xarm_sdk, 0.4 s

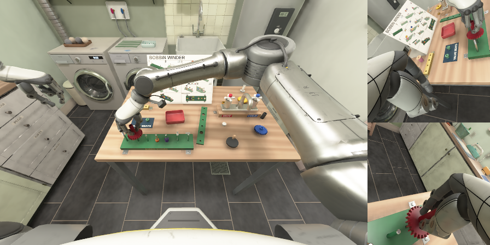R 456 217 99, 7 12 -99, -62 79 5, 6, tips 16 37 134, 26 59 135, 7 60 135, -11 46 60. L 518 509 201, 0 -1 -100, -58 82 -1, 5, tips 16 -36 134, 17 -66 135, 7 -47 80, -11 -44 71. Base. Head 0 48. Camera 134 4 510, 67 0 -75, 0 -100 0
right.set_servo_cartesian([455.7, 216.6, 99.2, 177.3, 7.3, -142.2])
right.set_gripper_position(50)
right.move_thumb(16.3, 37.3, 134.5)
right.move_index(25.9, 59.4, 135.3)
right.move_middle(6.6, 59.7, 135.3)
right.move_ring(-10.7, 46.4, 59.9)
left.set_servo_cartesian([518.1, 509.4, 201.3, -179.6, -0.1, -144.9])
left.set_gripper_position(37)
left.move_thumb(16.1, -35.7, 134.4)
left.move_index(16.8, -66.1, 135.4)
left.move_middle(7.1, -46.8, 80.0)
left.move_ring(-10.6, -43.7, 70.8)
base.move(0.0, 0.0, 0.0)
head.move(0.0, 48.0)

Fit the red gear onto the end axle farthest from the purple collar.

right.set_servo_cartesian([455.5, 216.6, 97.3, 176.6, 8.4, -142.3])
right.set_gripper_position(0)
right.move_thumb(14.3, 49.8, 130.5)
right.move_index(24.7, 54.3, 133.6)
right.move_middle(6.5, 53.6, 132.4)
right.move_ring(-10.7, 46.1, 60.2)
left.set_servo_cartesian([518.0, 509.2, 201.6, -179.6, -0.1, -144.9])
left.set_gripper_position(39)
left.move_thumb(16.2, -35.5, 134.5)
left.move_index(17.3, -66.3, 135.5)
left.move_middle(7.1, -46.8, 80.1)
left.move_ring(-10.6, -43.9, 70.6)
base.move(0.0, -0.1, 0.0)
head.move(-0.1, 48.0)
